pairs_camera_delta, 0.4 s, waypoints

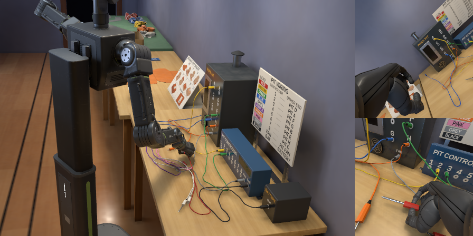R 38 181 1938, -18 63 76, 96 -5 27, 3, tips 14 27 90, 17 47 91, 5 37 53, -8 36 47, -18 35 43. L -282 -298 2136, 28 84 47, -93 35 -7, 13, tips 14 -22 90, 14 -58 92, 5 -37 62, -8 -34 55, -18 -33 50. Base. Camera 994, 5 -91 -42

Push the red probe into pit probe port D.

R: position x=+3 y=-48 z=-21 rotation rx=+7.5 ry=+3.4 rz=+15.3 grip=-3 thumb thumb_x=+2 thumb_y=+9 thumb_z=-5 index index_x=+0 index_y=-8 index_z=-4 middle middle_x=+0 middle_y=+0 middle_z=+0 ring ring_x=+0 ring_y=+0 ring_z=+0 little little_x=+0 little_y=+0 little_z=+0 | L: position x=+0 y=+0 z=+0 grip=+1 thumb thumb_x=+0 thumb_y=+0 thumb_z=+0 index index_x=+0 index_y=+0 index_z=+0 middle middle_x=+0 middle_y=+0 middle_z=+0 ring ring_x=+0 ring_y=+0 ring_z=+0 little little_x=+0 little_y=+0 little_z=+0
